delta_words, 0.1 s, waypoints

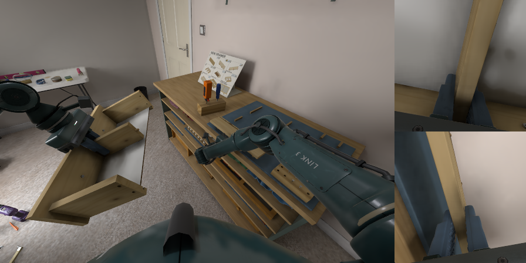R 194 485 480, 82 8 57, 6 -100 5, 15. L -290 323 279, 42 90 11, 18 3 -98, 14. Base. Head -5 42. Camera 550, 0 67 74, 100 0 0

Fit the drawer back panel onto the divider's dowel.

R left 8 up 61 near 3 tipnear 4 ccw 3 tipright 5 close 15 L up 3 tipaway 0 close 14 B500500500 E499500
